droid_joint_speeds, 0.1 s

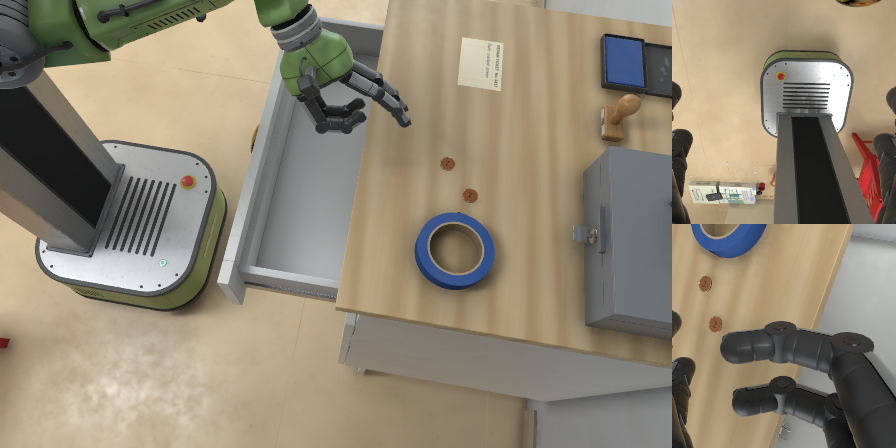R joints -25 0 59 45 120 98 -22, 634 -82 99, 51 -32 -80, -85 -34 -41, 36, tips 18 -74 147, 18 -22 113, -18 -22 113, -18 -74 147. L joints -15 -51 95 74 106 163 -148, 371 118 150, 0 0 -100, 0 -100 0, 126, tips 18 74 147, 18 -74 147, -18 -74 147, -18 74 147. Torso joints 800. Camera 665 -472 719, -5 37 -93, 99 17 2

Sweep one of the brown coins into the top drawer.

[-0.03, 0.54, -0.51, -0.46, -0.07, -0.70, -0.32, 0.72, 0.000, 0.000, 0.000, 0.000, 0.001, -0.014, 0.000, 0.001, -0.014, 0.000, 0.000, 0.000, 0.00, 0.00, 0.00, 0.00, 0.00, 0.00, 0.00, 0.00, 0.000, 0.000, 0.000, 0.000, 0.000, 0.000, 0.000, 0.000, 0.000, 0.000, 0.000, 0.000, 0.000]
